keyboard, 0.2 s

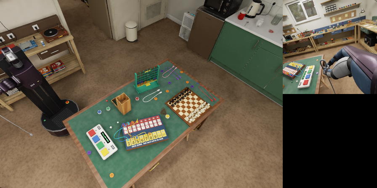R -974 909 515, 77 57 28, 34 0 -94, 1, tips 13 30 105, 13 51 106, 6 37 55, -8 35 49, -18 34 44. Base. Camera 1472, 0 81 59, 100 0 0

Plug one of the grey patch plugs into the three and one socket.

> s1 x1 B 11 -45 3.0
